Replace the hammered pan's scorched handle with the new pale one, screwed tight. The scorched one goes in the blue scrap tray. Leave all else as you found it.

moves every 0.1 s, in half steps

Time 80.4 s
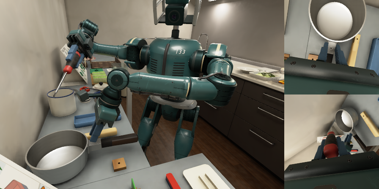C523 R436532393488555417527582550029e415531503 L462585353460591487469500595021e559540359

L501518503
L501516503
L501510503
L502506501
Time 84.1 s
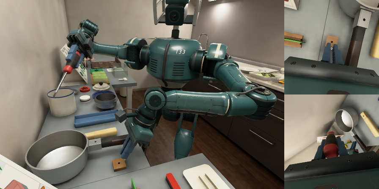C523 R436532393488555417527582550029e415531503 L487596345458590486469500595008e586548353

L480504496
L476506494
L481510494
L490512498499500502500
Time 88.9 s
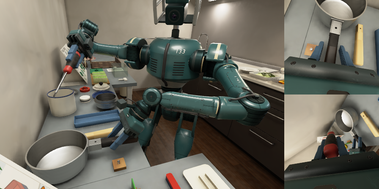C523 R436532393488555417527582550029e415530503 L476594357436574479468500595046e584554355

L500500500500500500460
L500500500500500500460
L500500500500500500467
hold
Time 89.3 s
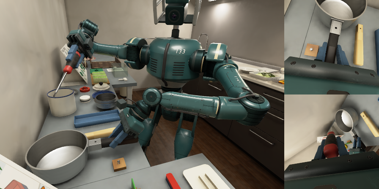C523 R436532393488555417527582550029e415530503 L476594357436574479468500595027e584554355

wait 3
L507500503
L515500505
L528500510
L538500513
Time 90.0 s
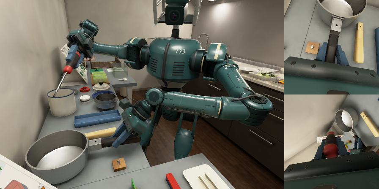C523 R436532393488555417527582550029e415530503 L478594358436574479468500595027e587554354

L543500517
L539496520e531492499
L519488532
L494478543
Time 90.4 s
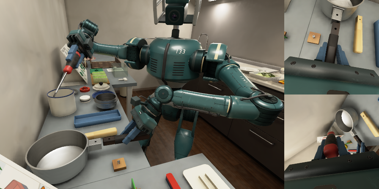C523 R436532393488555417527582550029e415531503 L486593362436574479468500595027e593553354

L465470559
L445468570
L434476580
L428486584500498500500e390494521
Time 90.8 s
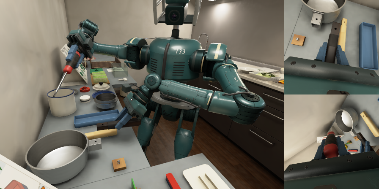C523 R436532393488555417527582550029e415531503 L476587377436574479468500595027e578553355

L424496589500496500500
L423498591500496500500
L425500591500496500500
L425502589
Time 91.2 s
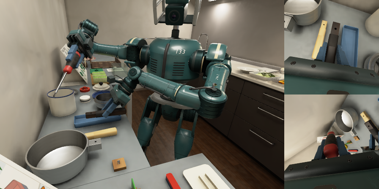C523 R436532393488555417527582550029e415531503 L462586393437574477466500594027e554553364

L434510580500498500500
L448518562500498500500
L470522539
L486522518
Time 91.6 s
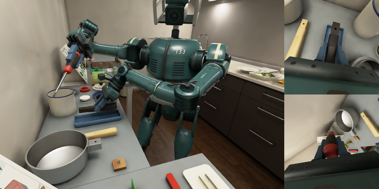C523 R436532393488555417527582550029e415531503 L449589410438575476464500593027e540555375

L497514503
L500504500
hold
hold
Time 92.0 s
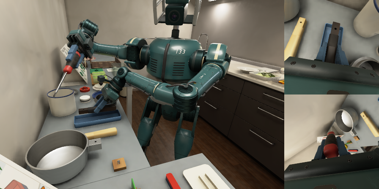C523 R436532393488555417527582550029e415531503 L448591410438574476464500593027e540556375

L500508500
L500520500500498500500
L499534502
L498540504
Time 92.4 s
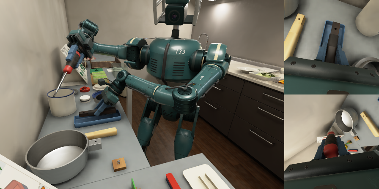C523 R436532393488555417527582550029e415531503 L448596410438574475463500593027e540558376

L499540502
L500536500
L501524498
L500516500500500500510
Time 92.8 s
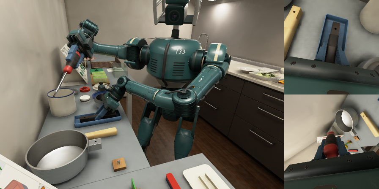C523 R436532393488555417527582550029e415531503 L448602410438574475463500593028e541561377

hold
hold
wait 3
L500492500
L500482500
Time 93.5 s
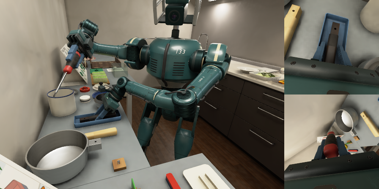C523 R436532393488555417527582550029e415531503 L448603410438574475463500593037e541562377

L500462500e496478494
L500442500e492466492
L502424496e493460490
L507418490500500500513e500458485
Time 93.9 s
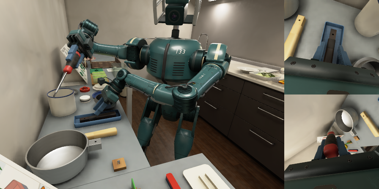C523 R436532393488555417527582550029e415531503 L448591410438574475463500593037e540555375

L521432468
L537456446
L552480422
L558494410500502500500
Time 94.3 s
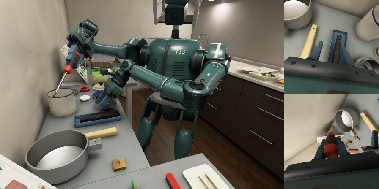C523 R436532393488555417527582550029e415531503 L455581400438574475463500593050e548550367

L554506412
L542516425
L520534445
L499546469
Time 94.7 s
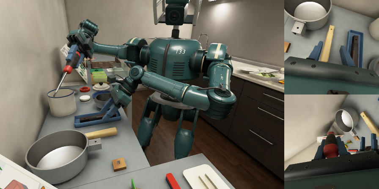C523 R436532393488555417527582550029e415531503 L464584384437574476464500593050e563553360

L489542484
L490528493500500500500
L495514498
hold
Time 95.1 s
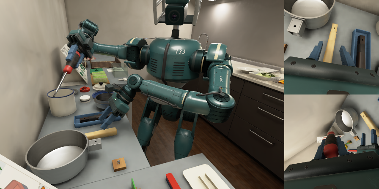C523 R436532393488555417527582550029e415531503 L462591382437574476464500593050e563556360

hold
hold
L494508499500500500490
L485518495500502500500
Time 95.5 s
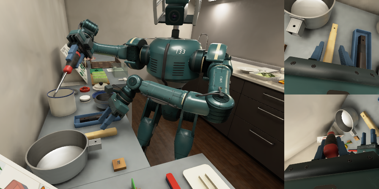C523 R436532393488555417527582550029e415531503 L461592381438574476465500594040e563556361

L469536491
L461546485500502500500
L461546485
L466540487
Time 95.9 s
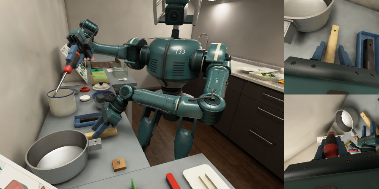C523 R436532393488555417527582550029e415531503 L453601379437575477466500594040e559560364

L477526492
L486516496
hold
L498502499
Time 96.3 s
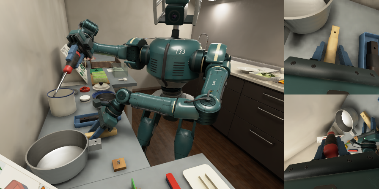C523 R436532393488555417527582550029e415531503 L451604378437575477466500594040e556562366

hold
L500500500500500500460
L500500500
hold
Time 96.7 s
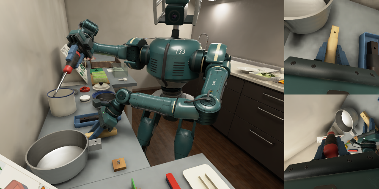C523 R436532393488555417527582550029e415531503 L451604378437574477466500594028e556562366

hold
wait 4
L500490500
L500476500
L500452500
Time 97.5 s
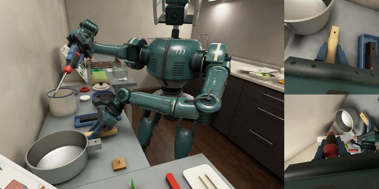C523 R436532393488555417527582550029e415531503 L451602378437574477466500594027e556561365

L502430501e497458488
L507414499
L520416494
L547436483
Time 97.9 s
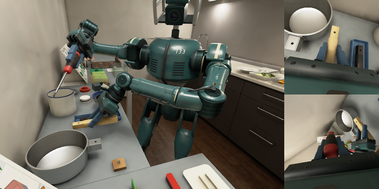C523 R436532393488555417527582550029e415531503 L453586377437574477466500594027e557552362

L578462473499502502500
L601484464
L612496460
L614502461500502500500e624498476
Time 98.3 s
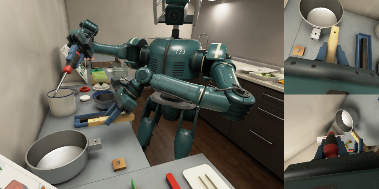C523 R436532393488555417527582550029e415531503 L472581370436574478467500594027e576551355

L611506462e626496486
L587518466500502500500
L558532473
L517546481
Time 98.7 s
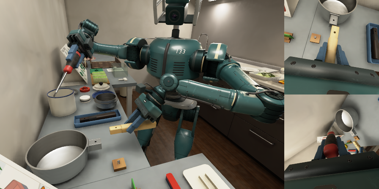C523 R436532393488555417527582550029e415530503 L490584363436573478468500595027e597551354

L489550486
L472542490
L469524491
L475512493
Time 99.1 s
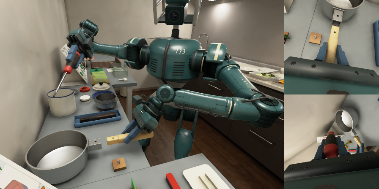C523 R436532393488555417527582550029e415530503 L487592361436574478468500595027e594556355

L485504494
L493502497
hold
hold
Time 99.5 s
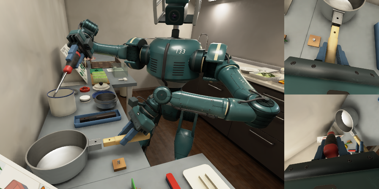C523 R436532393488555417527582550029e415530503 L484593360436573478468500595027e592556355

hold
L498498499
L496500498
L492500499501500503500
L490500498
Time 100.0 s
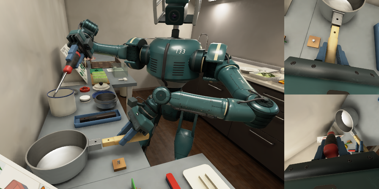C523 R436532393488555417527582550029e415530503 L483593360435573479468499595027e592556355

L488500497
L488498497
L483498495
L477498492
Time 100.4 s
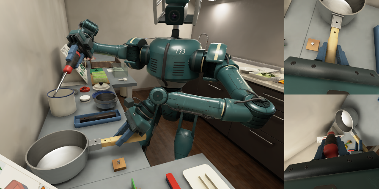C523 R436532393488555417527582550029e415530503 L480593359435573479468499595027e590557355

L474498491
L473498492
L475498491
L479500493
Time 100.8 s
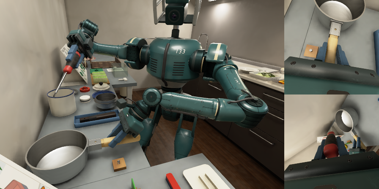C523 R436532393488555417527582550029e415530503 L474593357435573479468499595027e584556355

L486500496
L492500499
hold
hold
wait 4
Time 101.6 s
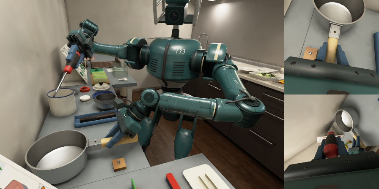C523 R436532393488555417527582550029e415530503 L473593357435573479468499595027e583557356

L500500500500498500513
hold
hold
hold
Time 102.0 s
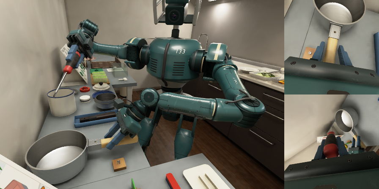C523 R436532393488555417527582550029e415530503 L473593357435573478467499595040e582557356

L502498501
L502490501e502488496
L504478500
L509466495502500496500
